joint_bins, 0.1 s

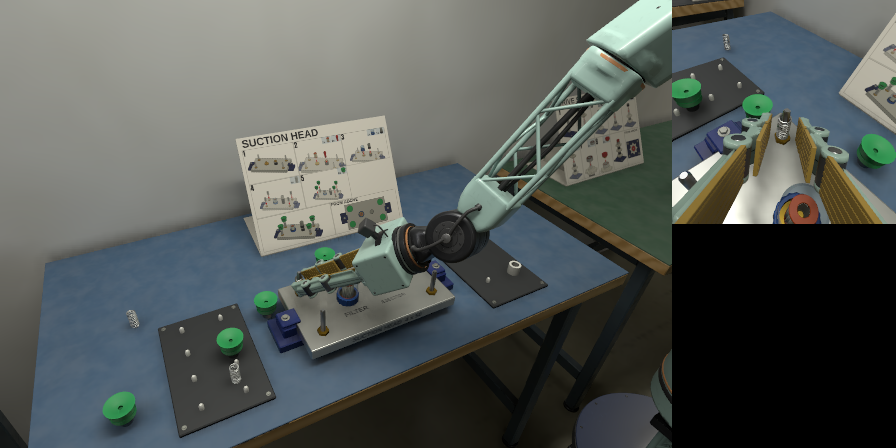R joints 25 41 107 -134 28 -28, 885 -529 90, 53 -62 -58, -77 -64 -1, 34. Torso joints 24. Base. Camera 1161 93 707, -39 -72 -57, -88 47 1

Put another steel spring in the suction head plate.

128 127 129 129 128 127 49 128 128 128 128
